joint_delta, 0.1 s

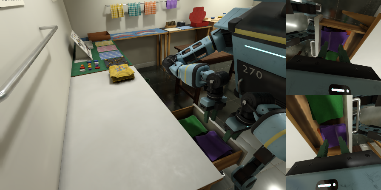R joints 81 28 -90 137 52 -93 14, 271 -54 823, 7 14 -99, -100 -1 -7, 34. L joints 81 31 -90 139 52 -93 14, 268 68 824, 6 -14 -99, 100 0 6, 33. Torso joints 427. Base. Camera 730 351 1349, -24 -79 -56, -95 32 -5

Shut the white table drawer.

R500500500500499500500497 L499500499501498500500501 B500500500
